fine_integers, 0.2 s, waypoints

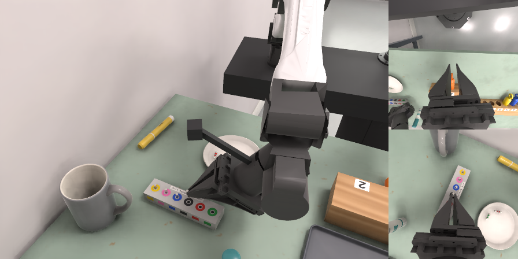R 553 -376 54, 12 -60 -79, -98 -19 0, 4. L 272 -19 110, 0 -1 -100, -1 100 -1, 14. Camera 862 -247 489, -70 -28 -66, -35 94 -3
55332,-37582,5374,20393,-16734,6905,419,27214,-1901,11032,-188,31370,-180,1368

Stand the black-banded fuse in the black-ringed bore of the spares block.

55324,-37581,5202,20388,-16709,6882,188,27211,-1911,11039,-182,31368,-181,1368
